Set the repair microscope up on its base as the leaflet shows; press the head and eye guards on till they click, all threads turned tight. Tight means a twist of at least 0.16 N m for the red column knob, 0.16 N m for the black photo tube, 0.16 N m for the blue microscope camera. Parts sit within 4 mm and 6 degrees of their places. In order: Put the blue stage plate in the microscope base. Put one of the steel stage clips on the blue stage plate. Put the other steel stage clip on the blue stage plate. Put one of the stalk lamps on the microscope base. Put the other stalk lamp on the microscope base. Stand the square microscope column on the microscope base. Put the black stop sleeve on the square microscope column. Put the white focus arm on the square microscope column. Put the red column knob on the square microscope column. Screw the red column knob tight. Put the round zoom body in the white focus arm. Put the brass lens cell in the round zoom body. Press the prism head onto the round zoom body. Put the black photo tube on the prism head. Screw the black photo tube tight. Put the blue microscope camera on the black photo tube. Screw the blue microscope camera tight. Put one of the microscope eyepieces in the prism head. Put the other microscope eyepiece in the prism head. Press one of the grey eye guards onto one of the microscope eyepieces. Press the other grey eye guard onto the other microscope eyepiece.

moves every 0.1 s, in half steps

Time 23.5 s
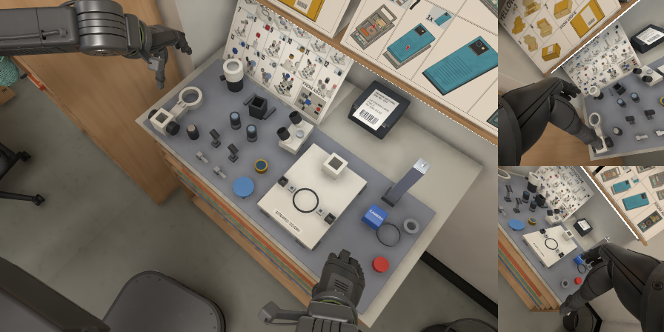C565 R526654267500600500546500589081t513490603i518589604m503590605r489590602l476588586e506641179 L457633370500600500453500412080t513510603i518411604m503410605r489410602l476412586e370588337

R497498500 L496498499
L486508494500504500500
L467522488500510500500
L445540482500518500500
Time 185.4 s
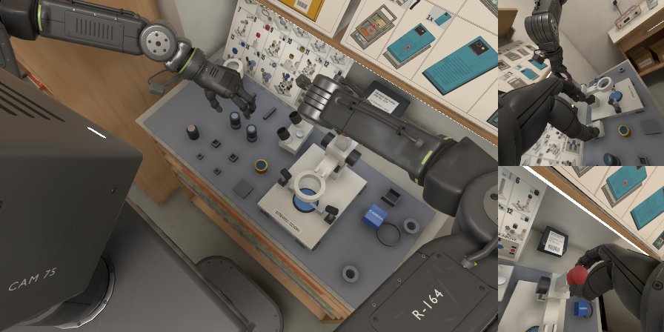C565 R546656346499600503595500532028t513520604i521560605m505561605r492536547l482535543e562588273 L485652355524597490409526534059t513497604i520425606m505425605r492466555l483467550e385591364

R507498493498640497500e353390616
R507498496501618497500e372434586
R503496498502574499500e417472553
Rt500519495m500490497
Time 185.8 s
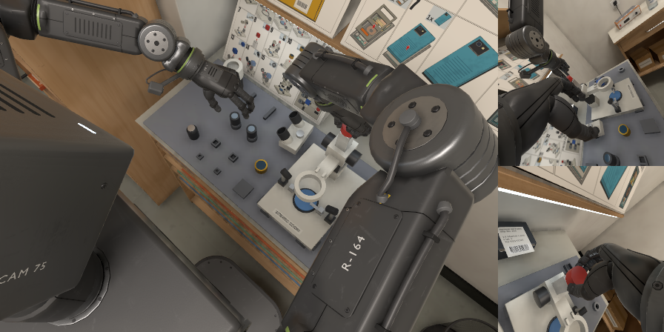C565 R547656345502600503596499472028t515519604i520559605m505559605r492536547l482535543e542573288 L485652356524597490410526534059t513497604i520425606m505425605r492466555l483467550e385591364

hold
hold
hold
R498500497500496500500t500515497i498492498m501493498
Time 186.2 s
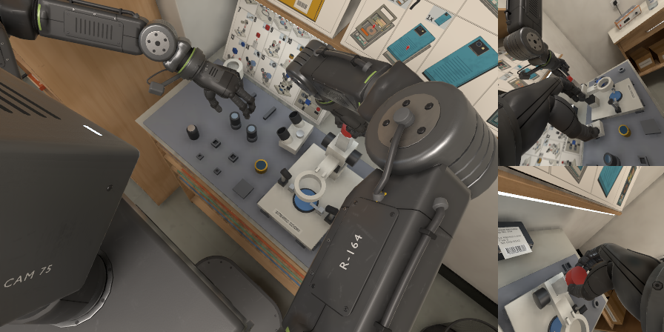C565 R547656345502600503595499470028t514518604i520559605m505559605r492536547l482535543e541572289 L485652355524597490410526534059t513497604i520425606m505425605r492466555l483467550e385591364

R500500496500486500500t500505499i499497499m500497499e510502494
R501500494499454498500t500499500i500501500m500501500e538504474
R502500496499418498500t500499500
R501500497499392498500t499499500i500502500m500502500
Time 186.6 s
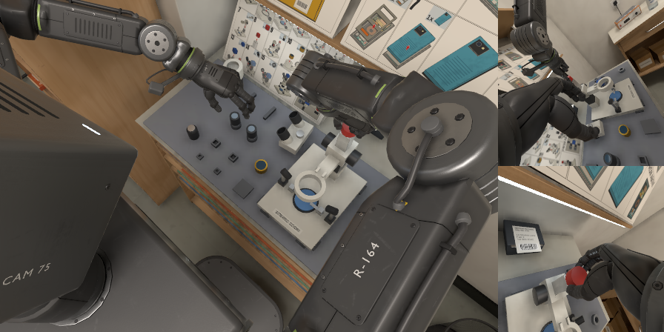C565 R547656345502600503600498500032t515516604i520561605m505560605r492536547l482535543e545572286 L485652356524597490410526534059t513497604i520425606m505425605r492466555l483467550e385591364

R500500496500380500500t499498500i500502500m500502500e583504428
R497498495500376500500t499496500i500505500m500505500r500499501l500500501e599534413
R500498496500376500500t498496500r500500503l500499503
R502498496502376499500t499498500r500499503l500499502
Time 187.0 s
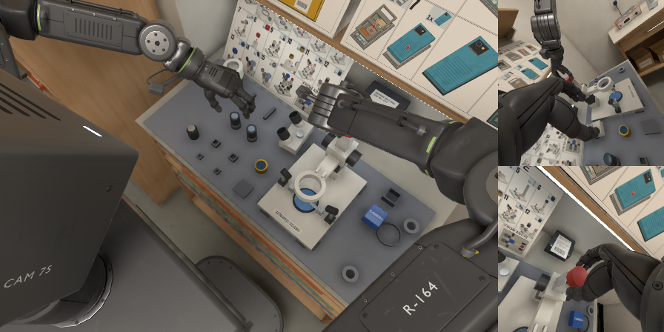C565 R547656345500600502576499566040t514512604i520565605m505565605r492536549l481534545e559574273 L485652355524597490410526534059t513497604i520425606m505425605r492466555l483467550e385591364

R502498496502374499500t499500500m501502500r500497504l501498504
R500498496500374500500i500501500r500498505l500500503e548514429
R500498496500376500500t499500500e535514446
R502498496501388502500l500500501e520506467
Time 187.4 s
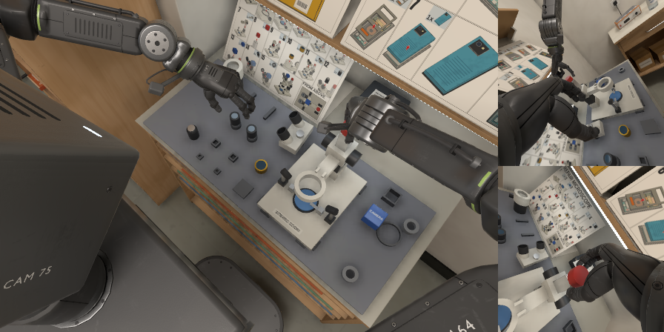C565 R547657345499600499512501599041t513512604i520566605m505566605r492534554l482534548e568576261 L485652355524597490410526534059t513497604i520425606m505425605r492466555l483467550e384591364

R504496500503404501500r500500502l501499502e517526478
R505494504504412500500e525572473
R501496502503406501500
R501498497501394502500
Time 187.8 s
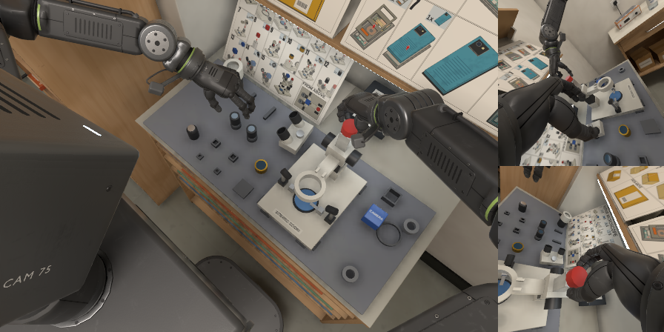C565 R547656345501600499459501591041t513512604i520566605m506566605r492533555l482533550e571584257 L485652355524597490410526534059t513497604i520425606m505425605r492466555l483467550e385591364

R501498494502384503500
R500498496502382503500
R496498498502410503500
hold
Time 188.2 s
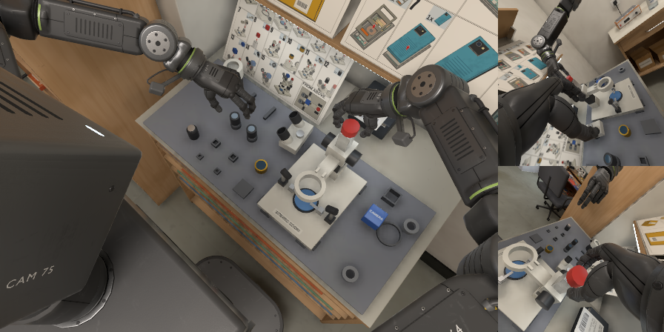C565 R547656345499600500415499552041t513512604i520566605m506566605r492533556l482533550e569599262 L485652356524597490409526534059t513497604i520425606m505425605r492466555l483467550e385591364

R496498498
hold
hold
hold
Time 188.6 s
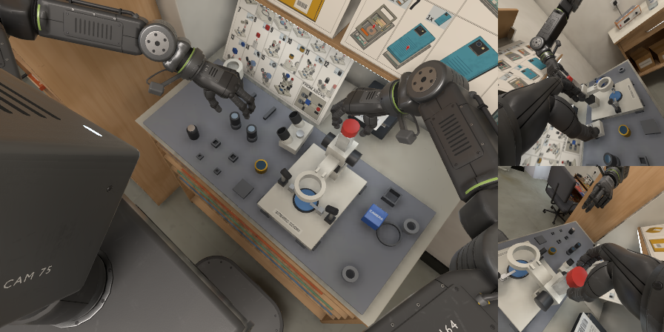C565 R547656345499600500412499548041t513512604i520566605m506566605r492533556l482533550e568600264 L485652355524597490410526534059t513497604i520425606m505425605r492466555l483467550e385591364

hold
Rt500502500i500498500m500498500
R501498497500502500500t500505500i500495500m500495500
R501498497500504500500
R500498496500512500500t500505500i500495500m500495500
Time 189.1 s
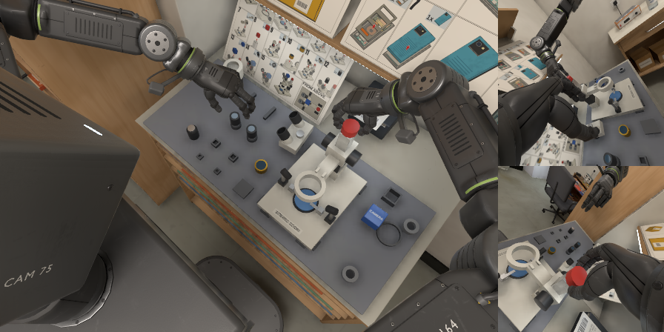C565 R547656345499600499413500550033t513516605i520562605m506562605r492533556l482533550e568600264 L485652355524597490410526534059t513497604i520425606m505425605r492466555l483467550e385591364

R500500496502546499500t500504500i500495500m500495500e518482468
R500500496502582499500t500499500i499500500m500495500 Le502508503
R501498494503604501500t501507499i499498500m500497499r500500499
R500498496504610502500t502516497i499495499m499494498r500500498l500500498e513418471
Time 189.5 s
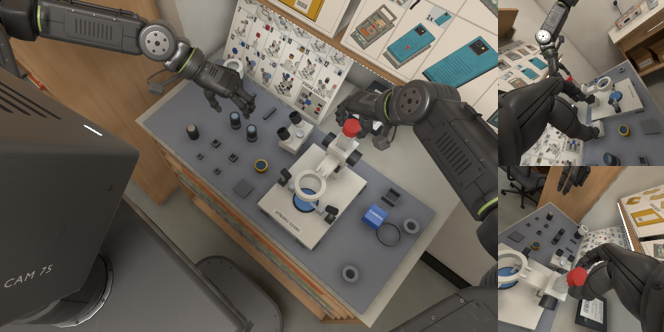C565 R547656346501600499437501578032t512516605i519560605m506560606r492533555l482533550e571595257 L485652355524597490410526534059t513497604i520425606m505425605r492466555l483467550e384592364

R500498496504604502500t503523494i499490498m499491496r500500497
R497498495503596505500t502520494m499489496e494436501
R497498495502594503500t502520494i499488497m500487496r500500497l501500498e499486498
R498498497504602502500
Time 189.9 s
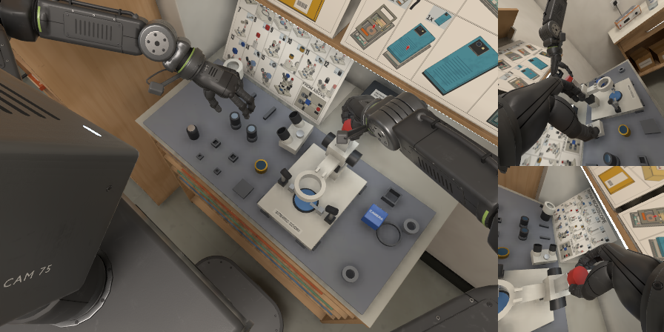C565 R547657345499600500498500600028t512519604i520560605m505561605r492533552l483533547e571583256 L485652356524597490410526534059t513497604i520425606m505425605r492466555l483467550e384592364

R501496497504614500500r500500498l501500498
R502496499504622500500r500500498l500500498e483524541
R500496500504626500500e466510568
R497498499504626500500r500500498l500500498e449482585
